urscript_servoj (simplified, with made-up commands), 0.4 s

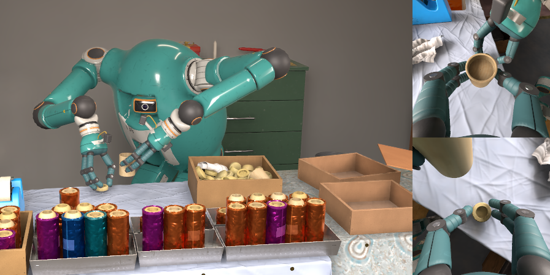R joints 93 17 -49 84 57 -81 78, 525 170 26, 15 44 -88, 99 -10 12, 31, tips 0 -24 145, 12 21 146, -12 26 147. L joints -39 114 51 117 -40 21 -144, 496 244 95, 42 -64 -65, -84 -55 0, 39, tips 0 28 145, 12 -27 146, -12 -28 146. Torso joints 339. Camera 1896 1409 644, -81 -52 -25, -55 84 2
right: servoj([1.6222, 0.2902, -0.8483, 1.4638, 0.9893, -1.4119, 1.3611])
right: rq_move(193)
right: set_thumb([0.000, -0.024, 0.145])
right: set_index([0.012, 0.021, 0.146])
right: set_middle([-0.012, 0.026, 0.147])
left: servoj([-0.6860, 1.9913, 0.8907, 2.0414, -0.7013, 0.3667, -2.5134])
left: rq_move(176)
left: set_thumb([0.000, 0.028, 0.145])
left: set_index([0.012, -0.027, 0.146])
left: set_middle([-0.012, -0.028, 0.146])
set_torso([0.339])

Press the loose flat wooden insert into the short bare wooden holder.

right: servoj([1.6912, 0.2941, -0.7977, 1.5164, 1.0273, -1.5091, 1.4222])
right: rq_move(224)
right: set_thumb([0.000, -0.021, 0.144])
right: set_middle([-0.012, 0.019, 0.146])
left: servoj([-0.6753, 2.0175, 0.8846, 2.0389, -0.7246, 0.3563, -2.4730])
left: rq_move(206)
left: set_thumb([0.000, -0.003, 0.132])
left: set_index([0.012, -0.004, 0.138])
left: set_middle([-0.012, -0.003, 0.138])
